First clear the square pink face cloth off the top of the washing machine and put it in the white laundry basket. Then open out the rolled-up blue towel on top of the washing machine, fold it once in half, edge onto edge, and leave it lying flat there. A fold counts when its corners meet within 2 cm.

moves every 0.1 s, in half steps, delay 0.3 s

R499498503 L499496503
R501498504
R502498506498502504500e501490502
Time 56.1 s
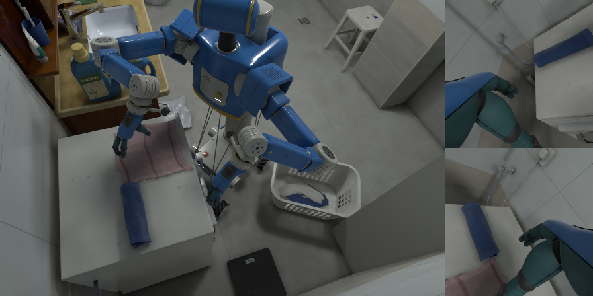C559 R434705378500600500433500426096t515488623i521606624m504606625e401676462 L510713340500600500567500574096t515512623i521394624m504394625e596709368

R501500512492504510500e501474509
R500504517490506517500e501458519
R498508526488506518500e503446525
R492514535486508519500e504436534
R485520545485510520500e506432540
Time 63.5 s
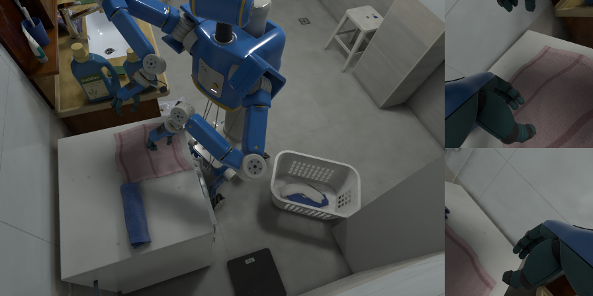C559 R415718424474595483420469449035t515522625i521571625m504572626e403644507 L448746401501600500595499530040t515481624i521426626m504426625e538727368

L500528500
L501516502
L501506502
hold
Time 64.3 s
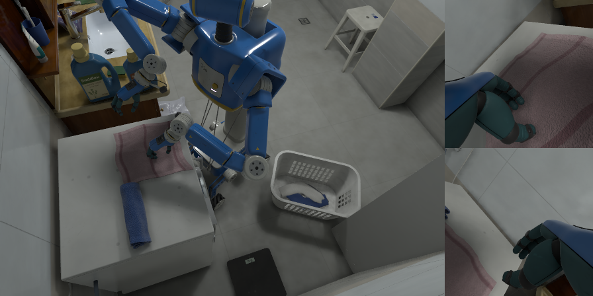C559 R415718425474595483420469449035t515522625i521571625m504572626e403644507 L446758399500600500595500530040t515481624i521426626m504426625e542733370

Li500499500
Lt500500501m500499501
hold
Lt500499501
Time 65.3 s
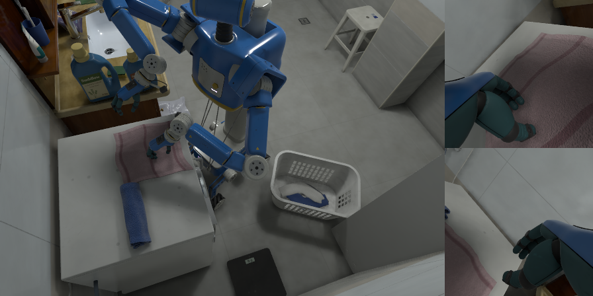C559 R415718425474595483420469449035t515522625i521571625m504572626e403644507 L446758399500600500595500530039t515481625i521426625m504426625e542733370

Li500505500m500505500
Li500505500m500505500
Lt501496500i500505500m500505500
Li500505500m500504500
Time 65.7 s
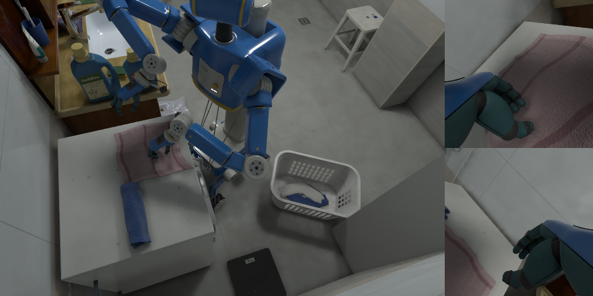C559 R415718425474595483420469449035t515522625i521571625m504572626e403644507 L446758399500600500595500530027t515474624i521432625m504433625e542733370

Lt500496500i500505500m500504500
Lt500496500i500505500m500504500
Lt500496500i500505500m500504500
Lt500495500i500506500m500504500
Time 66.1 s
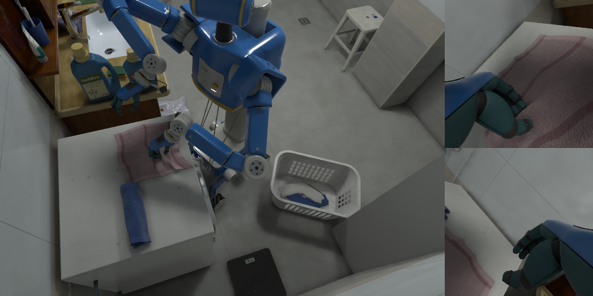C559 R415718425474595483420469449035t515522625i521571625m504572626e403644507 L446758399499600500595500530018t515470624i521438625m504438625e542733370

Lt500495500i500506500m500504500
Lt500495500i500506500m500504501
Lt500494499i500507499m500504500
Lt500493499i500508498m500505500
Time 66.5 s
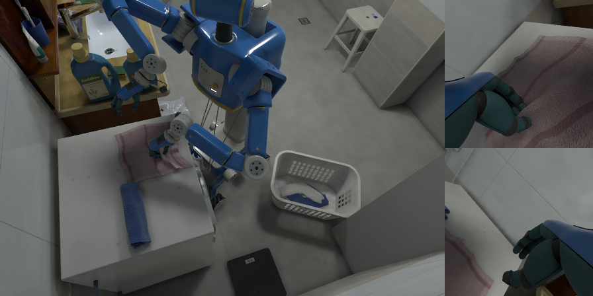C559 R415718425474595483420469449035t515522625i521571625m504572626e403644507 L446758399499600500595500530008t515466625i521443626m504443625e542733370

Lt500498499i500503499m500506499
hold
Lt501491498i499506498m500502499
Lt502479493i499513495m500505497
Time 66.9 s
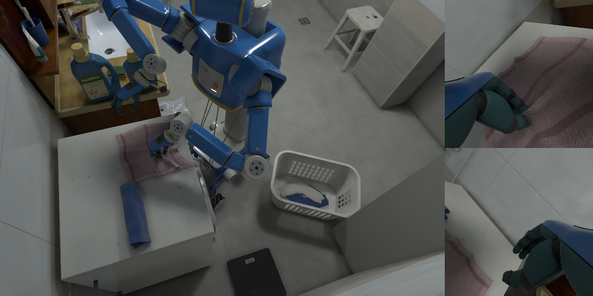C559 R415718425474595483420469449035t515522625i521571625m504572626e403644507 L446758399499600500595501530004t515466625i521447626m504447626e542733370

Lt503469487i498520491m501509495
Lt504466484i498522489m501510494
L504482502
L509444503
L512410504
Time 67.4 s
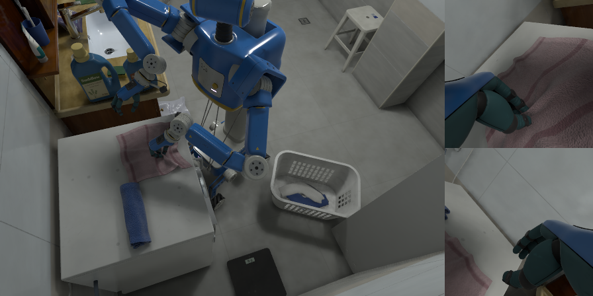C559 R415718425474595483420469449035t515522625i521571625m504572626e403644507 L446758399500600500595500530001t516464625i522448626m504449625e542733370

L513394505
L512394506
L512396506
L512400506
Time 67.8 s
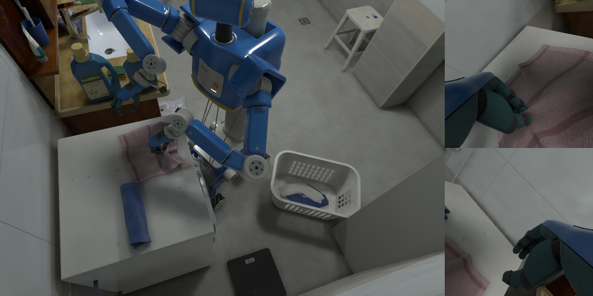C559 R415718424474595483420469449035t515522625i521571625m504572626e403644507 L447749400500600500595500530000t515464625i521448626m505450624e540728368

L512398504
L509420503
L505458504
L502488503
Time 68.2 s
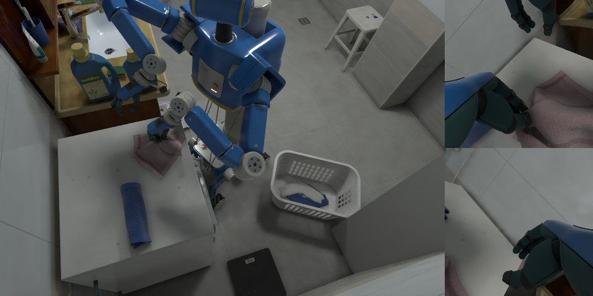C559 R415718424474595483420469449035t515522625i521571625m504572626e403644507 L450727401500600500595500530000t515464625i521448626m505450624e534717365

hold
hold
hold
hold
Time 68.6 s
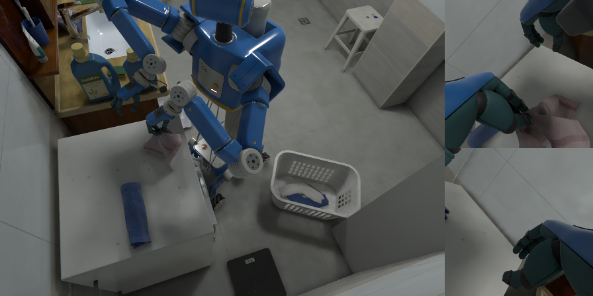C559 R415718425474595483420469449035t515522625i521571625m504572626e403644507 L451717401500600500595500530000t515464625i521448626m505450624e531711364

L501498504
hold
hold
hold
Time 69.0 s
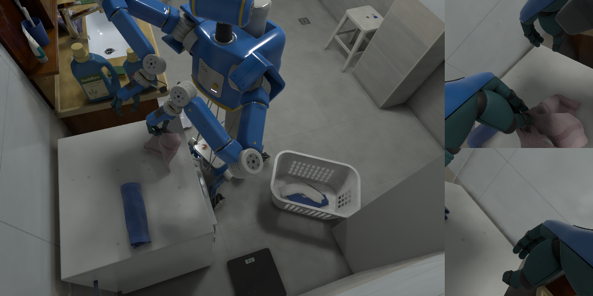C559 R415718424474595483420469449035t515522625i521571625m504572626e403644507 L451717401500600500595500530000t515464625i521448626m505450624e531711364

hold
hold
hold
hold
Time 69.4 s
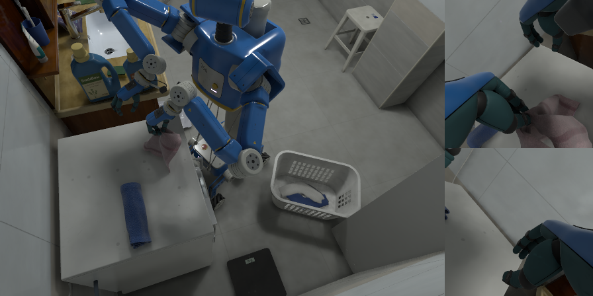C559 R415718424474595483420469449035t515522625i521571625m504572626e403644507 L451717401500600500595500530000t515464625i521448626m505450624e531711364

hold
hold
hold
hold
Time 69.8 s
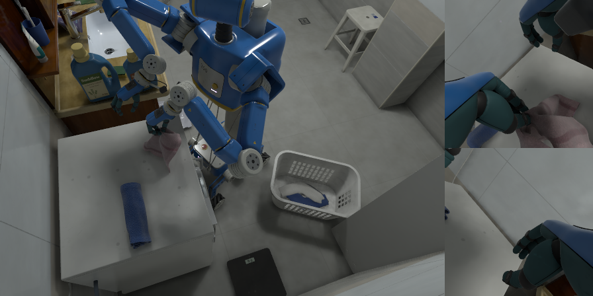C559 R415718424474595483420469449035t515522625i521571625m504572626e403644507 L451717401500600500595500530000t515464625i521448626m505450624e531711364

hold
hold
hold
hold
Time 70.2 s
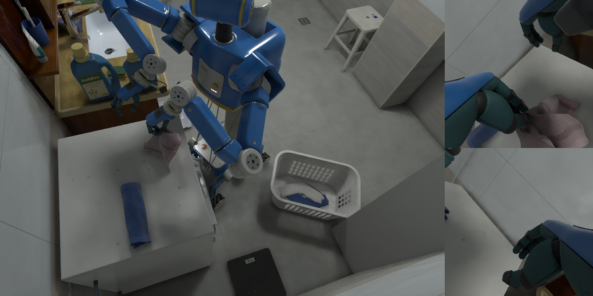C559 R415718424474595483420469449035t515522625i521571625m504572626e403644507 L451717401500600500595500530000t515464625i521448626m505450624e531711364

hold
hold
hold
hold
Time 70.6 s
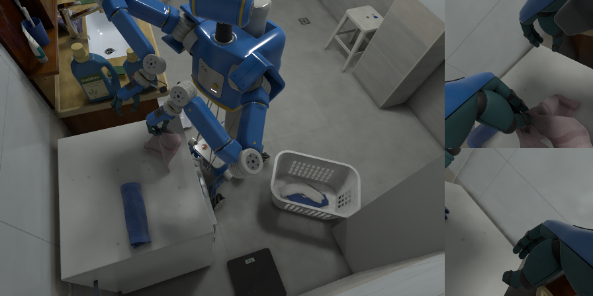C559 R415718424474595483420469449035t515522625i521571625m504572626e403644507 L451717401500600500595500530000t515464625i521448626m505450624e531711364

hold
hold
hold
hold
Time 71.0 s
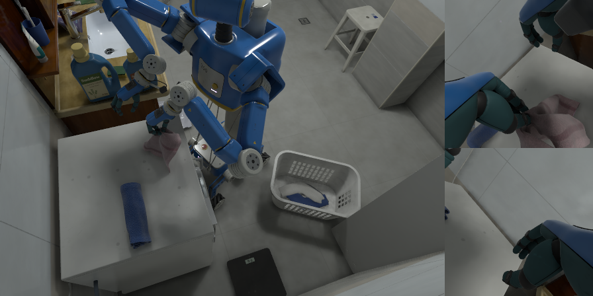C559 R415718424474595483420469449035t515522625i521571625m504572626e403644507 L451717401500600500595500530000t515464625i521448626m505450624e531711364

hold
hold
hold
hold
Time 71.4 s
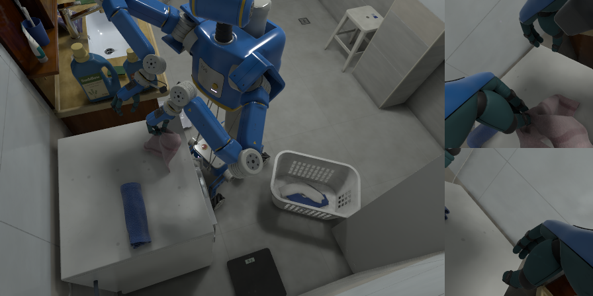C559 R415718424474595483420469449035t515522625i521571625m504572626e403644507 L451717401500600500595500530000t515464625i521448626m505450624e531711364

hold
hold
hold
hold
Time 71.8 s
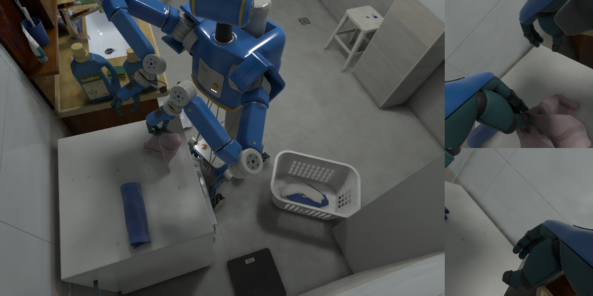C559 R415718424474595483420469449035t515522625i521571625m504572626e403644507 L451717401500600500595500530000t515464625i521448626m505450624e531711364

L529480472500492500500e548468489
L558460440500484500500e589448485
L575450426498480501500e596456492
L576452428500480500500e588470500
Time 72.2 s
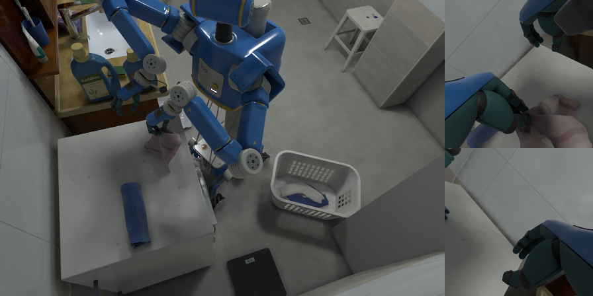C559 R415718424474595483420469449035t515522625i521571625m504572626e403644507 L451717401500600500595500530000t515464625i521448626m505450624e531711364

L574452427500478500500
L569452428500478500500
L569452428499478498500
L572454428499480498500
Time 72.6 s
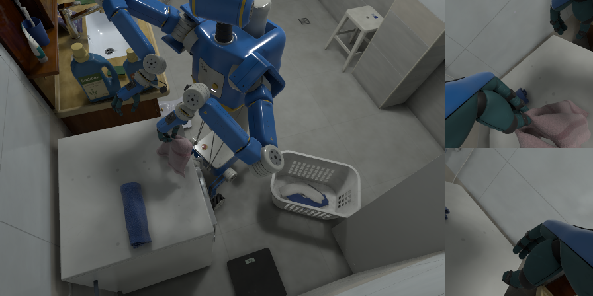C559 R415718425474595483420469449035t515522625i521571625m504572626e403644507 L464709387500600500591500542000t515464625i521448626m505450624e550703362

L574460434499478498500e581462526
L574470442501478497500e587456535
L578480448501478497500i498522489e579470537
L581492459501476497500
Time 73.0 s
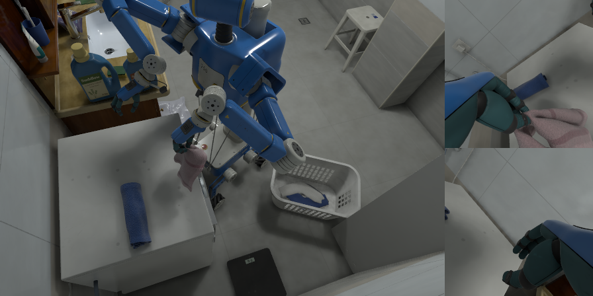C559 R415718424474595483420469449035t515522625i521571625m504572626e403644507 L479699371500600500583500556000t515464624i521448626m505449624e567697365

R499498503 L584506466502474496500
L587520474504474495500e548540527
L588534483504474495500e553542534
L592544489505474494500e561542546
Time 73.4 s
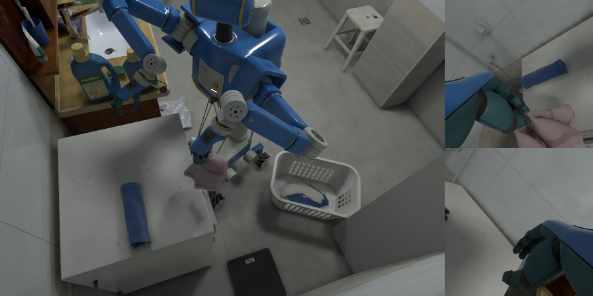C559 R415717424474595483420469449035t515522625i521571625m504572626e403644507 L496695360501600501573499568000t515464624i522448626m505449624e584691373

L595550497505472494500e563544552
L595552500507472495500e563542559
L595556500508472494500e567532568
L595556500508472494500e567526575
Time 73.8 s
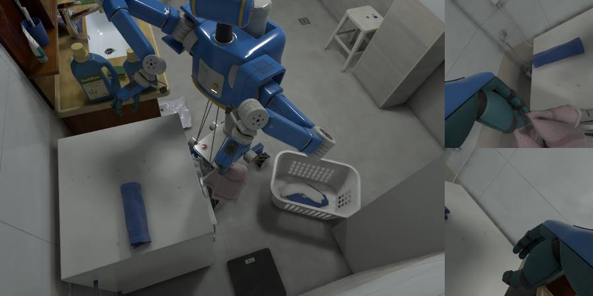C559 R415718424474595483420469449035t515522625i521571625m504572626e403645507 L514702355503600505559494581000t514464624i522449626m505449624e595700380

L594560503507472495500e565520584
L592560507507474495500e555522583
L591562508507474495500e543532580
L586564511508476497500e541524584
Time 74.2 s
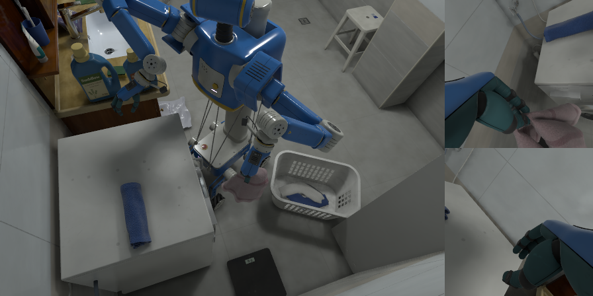C559 R415718424474595483420469449035t515522625i521571625m504572626e403644507 L535714354504599511541488590000t514464624i522449626m505449624e609708394

L583570515508476497500e536522587
L582570516508476497500
L580572520506478498500
L576576522506478498500e507552580
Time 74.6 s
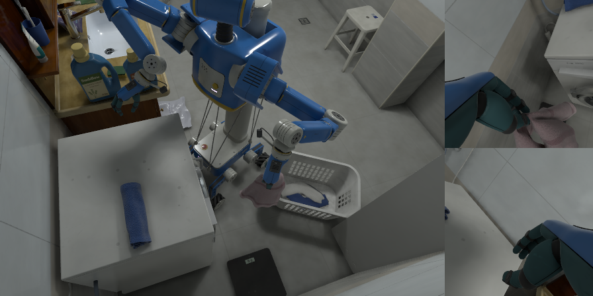C559 R415718424474595483420469449035t515522625i521571625m504572626e403644507 L553728356503598517523482596000t514464624i522449626m505449624e619714412

L575578524506478498500e501550579
L575578524506480498500
L575576524507480500500
L574576526507480500500
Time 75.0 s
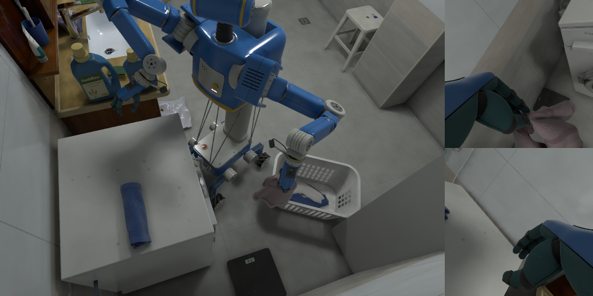C559 R415718424474595483420469449035t515522625i521571625m504572626e403645507 L570744360501597523507477597000t513464624i522449626m505449624e623722430

L576576525507478500500e477550565
L574576526506478501500e470552555
L571574529504480499500e477534555
L571572536504480499500
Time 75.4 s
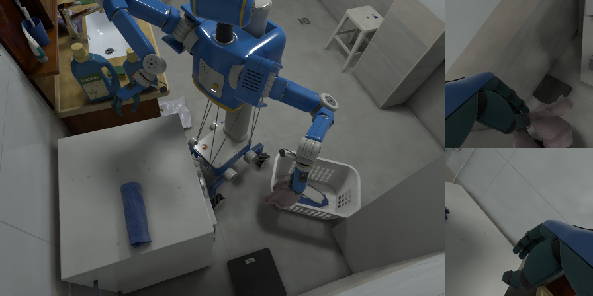C559 R415718424474595483420469449035t515522625i521571625m504572626e403645507 L586761364497596528493472596000t513464624i522450625m505449624e622729446

L568568543504480499500e470532555
L567566548503482501500e460542555
L563564556503482501500e462532558
L562562564502482499500
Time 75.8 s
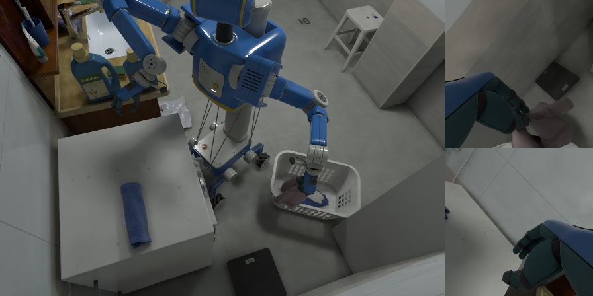C559 R415718424474595483420469449035t515522625i521571625m504572626e403645507 L601778370492595531478468592000t513463624i522450625m505449624e617738459

L559558571500482500500e460520562
L555556576500482500500e449528560
L553554580500482500500e451520556
L554554582500482500500
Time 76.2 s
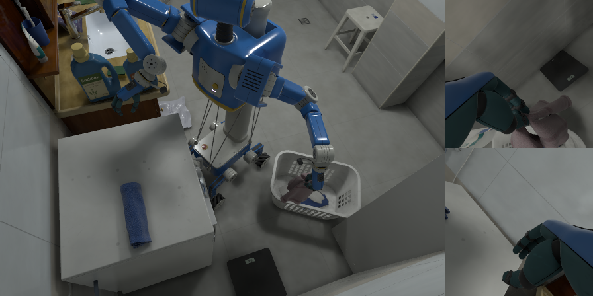C559 R415718424474595483420469449035t515522625i521571625m504572626e403644507 L615792382488594532466466588000t512463624i522450625m505449624e610744471

L553554583500482500500
L553554583501484497500
L549556578501484497500
L546560573500486500500
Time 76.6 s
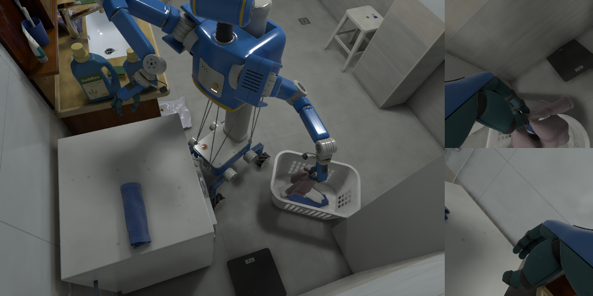C559 R415718424474595483420469449035t515522625i521571625m504572626e403644507 L626804398483594530455465582000t512463624i522450625m505449624e600748483

L539566568500488500500
L535572561500488500500
L525580551500490500500
L519586545499494498500
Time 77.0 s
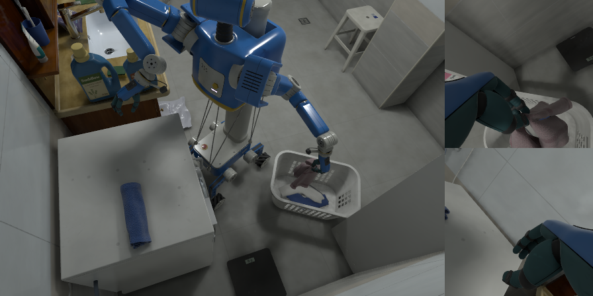C559 R415718425474595483420469449035t515522625i521571625m504572626e403644507 L637817414480594528446465577000t512463624i522450625m505449624e594747490

L511594536499496498500
L506600530
L502604523t507468485
L500604522
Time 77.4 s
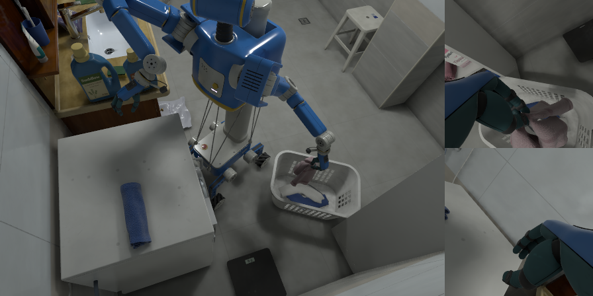C559 R415718425474595483420469449035t515522625i521571625m504572626e403644507 L643834426478594527441465573000t512463624i522450625m505449624e591751490

L499606520
L499604520
L497588517
L499572516
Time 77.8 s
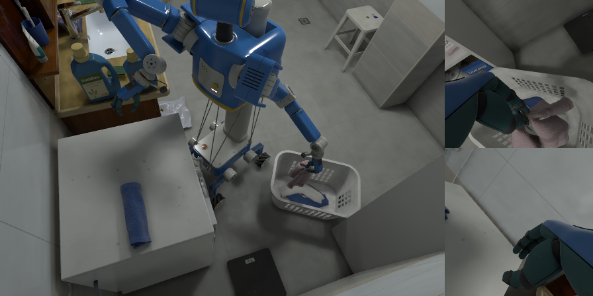C559 R415718425474595483420469449035t515522625i521571625m504572626e403644507 L643856431477594526440465572000t512463624i522450625m505449624e590757482

L502562513
L500544510t506472488i498516492m500507497
L497522507t505488495i499500498m500496499
L499504506502500499500t504508500i500485501m500488500
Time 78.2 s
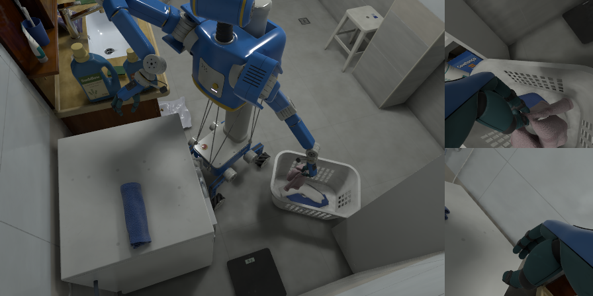C559 R415718424474595483420469449035t515522625i521571625m504572626e403644507 L643876434478594526440466572000t512463624i522450625m505449624e591763466

Lt504516501i501482501m500483501
Lt504518501i500480500m500482501
Lt501511500i500489499m500490501
Lt500503499
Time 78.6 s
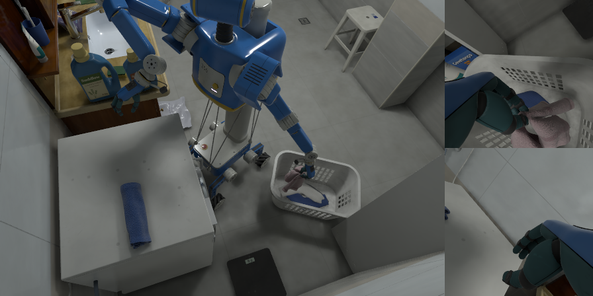C559 R415718424474595483420469449035t515522625i521571625m504572626e403644507 L643882435478594526440466572001t511462624i521448625m504445624e592764456

Lt499500500i500499500
Li500501500
hold
hold
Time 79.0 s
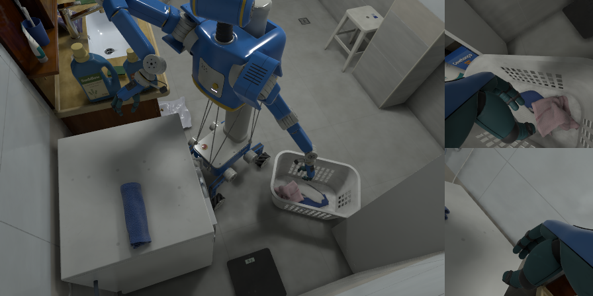C559 R415718424474595483420469449035t515522625i521571625m504572626e403644507 L643882436478594526440466572036t516479624i521428625m504428625e592764456

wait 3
L503494501
L503472493500502500500
L503448486500504500500
L499436484500504500500
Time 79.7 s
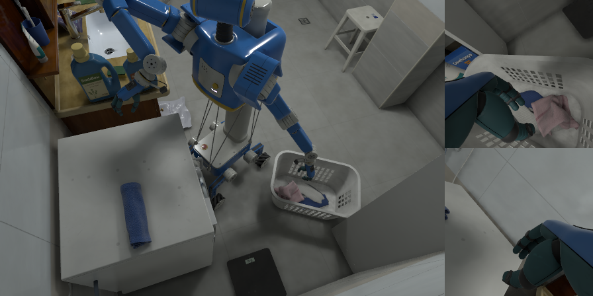C559 R415718424474595483420469449035t515522625i521571625m504572626e403644507 L643882436478594526440466572036t515479624i521428625m504428625e592764456

L498422480498504501500
L501406473498506501500
L498396465498510501500
L490398461498512501500
